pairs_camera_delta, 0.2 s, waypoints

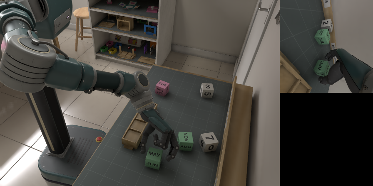R 51 187 714, -19 98 3, 96 20 -21, 66, tips 15 6 125, 24 87 125, 6 87 125, -10 40 66, -21 39 59. Base. Camera 658, 1 -76 -66

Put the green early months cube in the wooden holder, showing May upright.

position x=+0 y=+4 z=+2 rotation rx=+0.0 ry=+0.1 rz=-0.1 grip=-20 thumb thumb_x=+0 thumb_y=+11 thumb_z=+0 index index_x=+0 index_y=-12 index_z=+0 middle middle_x=+0 middle_y=-12 middle_z=+0 ring ring_x=+0 ring_y=+1 ring_z=+0 little little_x=+0 little_y=+0 little_z=+0 | base forward=+0 left=+0 turn_left=+0.0
